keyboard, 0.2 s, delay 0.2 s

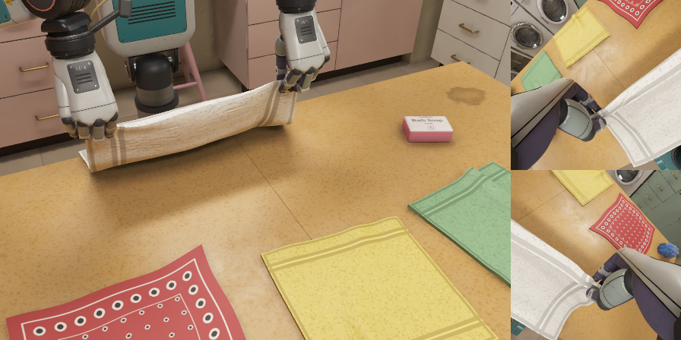R -241 431 646, -19 90 38, 40 43 -81, 1, tips 15 37 123, 22 54 121, 3 51 123, -13 48 119, -28 50 106. L 50 430 790, -19 90 38, -40 -43 81, 3, tips 16 -37 122, 22 -54 121, 4 -55 122, -12 -49 120, -28 -51 106. Camera 568, 0 62 78, 100 1 0

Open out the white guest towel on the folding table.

R> d16 f29 s33 i4 j2 x1 L> d16 f29 s33 i4 j2 x3
